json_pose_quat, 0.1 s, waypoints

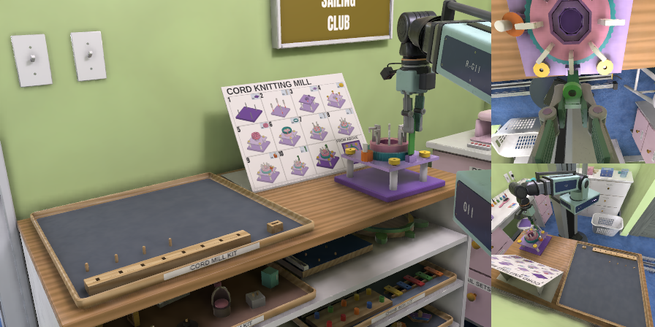R 102 -497 171, 0 0 -100, -87 -50 0, 15. Base. Camera 471 619 421, 3 -96 -28, -100 -2 -5
{"arm": {"position": [0.102, -0.497, 0.171], "rotation": [0.000, -0.866, 0.500, 0.003], "gripper": 0.015}, "base": [0.000, 0.000, 0.000]}

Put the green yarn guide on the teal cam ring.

{"arm": {"position": [0.102, -0.496, 0.160], "gripper": 0.001}, "base": [0.000, 0.000, -0.001]}
